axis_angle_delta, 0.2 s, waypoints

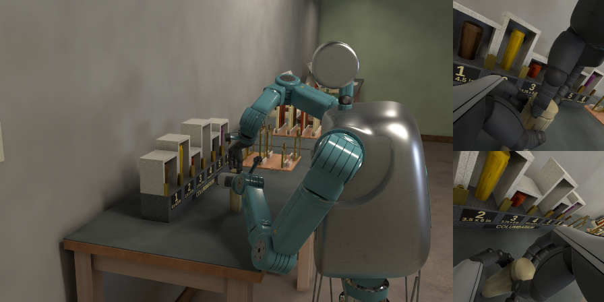R 464 -197 138, 0 1 -100, 60 -80 -1, 35, tips 15 22 124, 21 72 125, 3 71 125. L 463 -193 99, 0 -93 -38, -100 0 0, 38, tips 15 -20 124, 21 -74 126, 4 -74 125. Base. Camera -9 1319 612, 31 -92 -25, -95 -32 1

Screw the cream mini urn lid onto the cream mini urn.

right position: 0.0 -0.2 -0.1; rotation: -0.03 0.01 -1.00 18.6; gripper: 2.0; thumb: 0.3 3.3 -1.1; index: -0.1 -2.2 -0.7; middle: 0.1 -1.2 -0.4
left position: 0.0 0.1 -0.1; rotation: 0.02 0.44 0.90 0.2; gripper: 2.4; thumb: 0.4 -3.2 -1.0; index: -0.1 2.3 -0.6; middle: 0.1 1.0 -0.3
base: 0.0 0.0 0.0
